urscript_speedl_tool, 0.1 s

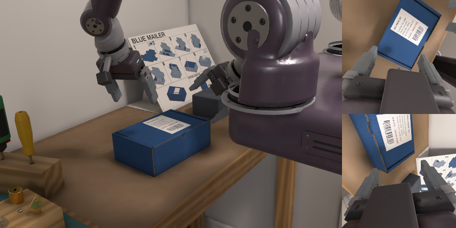R 77 311 919, -54 67 51, -49 -74 46, 94. L -103 264 855, 22 89 39, 91 -4 -41, 94. Base. Camera 1300, -2 35 94, 100 5 0

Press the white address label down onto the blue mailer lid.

speedl(in_tool([0.003, -0.001, -0.004, 0.00, 0.00, 0.00]), a=5) # right
rq_move(0) # right
speedl(in_tool([-0.079, -0.057, -0.080, 0.17, 0.06, -0.51]), a=5) # left
rq_move(0) # left
set_base([0.000, 0.000, 0.00])
